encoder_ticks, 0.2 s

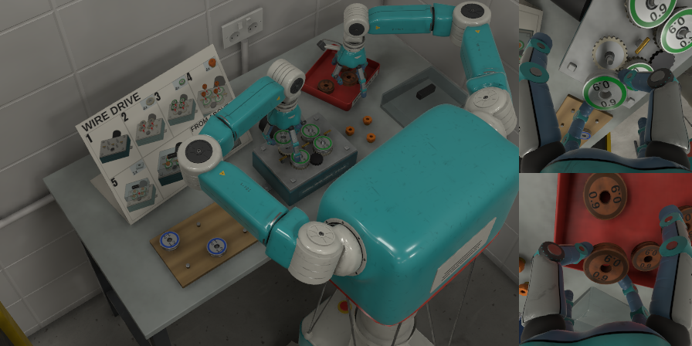R joints 71 63 -68 93 -92 85 -34, 501 -313 64, 0 0 -100, -20 -98 0, 43, tips 0 -27 122, 75 0 122, 0 29 122, -75 0 122. L joints 90 29 -67 98 -88 95 -19, 410 26 148, 1 0 -100, -27 -96 0, 43, tips 0 28 121, 75 0 122, 0 -28 122, -76 0 121. Torso joints 406. Base. Camera -376 769 1453, 46 -38 -80, -66 -76 -1
2856,2764,1275,3108,1002,3017,1660,43,0,-27,122,75,0,122,0,29,122,-75,0,122,3077,2384,1281,3160,1050,3131,1831,43,0,28,121,75,0,122,0,-28,122,-76,0,121,406,0,0,2048

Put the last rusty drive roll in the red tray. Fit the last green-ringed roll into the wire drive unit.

2852,2761,1273,3110,995,3010,1664,28,0,1,107,76,0,122,0,-11,96,-76,0,122,3078,2344,1269,3119,1034,3119,1790,28,0,-6,101,75,0,122,0,18,87,-75,0,122,406,0,0,2048
